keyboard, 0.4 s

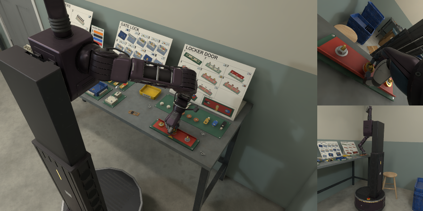R 78 981 852, 0 100 -1, -64 0 -77, 13, tips 13 21 90, 15 57 91, 5 37 60, -8 34 53, -18 33 49. Base. Camera 1803, 0 68 73, 100 0 0

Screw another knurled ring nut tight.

> d1 w2 e50 x13 thumb 1 1 0 index 0 -1 -1 middle 0 0 -4 ring 0 0 -1 little 0 0 -2
